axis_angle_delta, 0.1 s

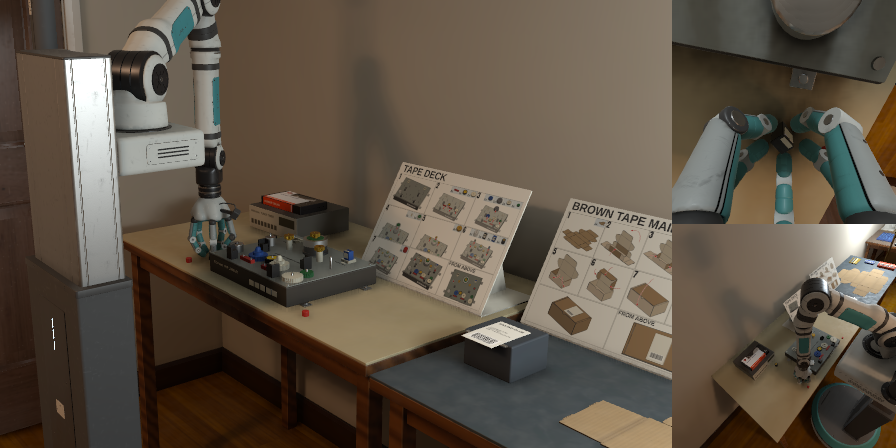R 345 197 826, 0 0 -100, -72 69 0, 34, tips 0 -25 147, 24 -8 146, 15 20 146, -15 20 146, -24 -8 146. Base. Camera -733 -1685 1484, 60 75 -26, 78 -62 0

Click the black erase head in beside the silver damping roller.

position: 0.0 0.0 -0.2; rotation: -0.96 0.24 -0.15 0.1; gripper: 3.4; thumb: 0.0 0.1 0.0; index: 0.0 0.1 0.0; middle: -0.1 -0.1 0.0; ring: 0.0 0.0 0.0; little: 0.0 0.0 0.0
base: 0.0 0.0 0.0
